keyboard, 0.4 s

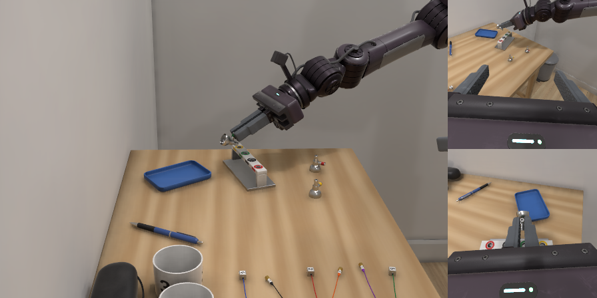R 33 430 1059, -81 46 -36, -41 0 91, 6. L 368 322 792, -57 36 74, 79 0 61, 110. Camera 517, 0 40 92, 100 -1 0

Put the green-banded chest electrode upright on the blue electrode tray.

R> a13 r8 s5 k17 e11 l9
